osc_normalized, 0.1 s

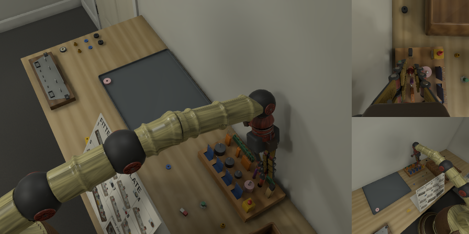R 889 103 134, 11 -35 -93, -95 -31 1, 15. Base. Camera 491 -356 1196, 12 57 -81, 98 -22 -1

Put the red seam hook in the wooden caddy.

[-0.005, -0.001, -0.017, 0.007, 0.001, 0.007, 0.89, 0.000, 0.000, 0.000]
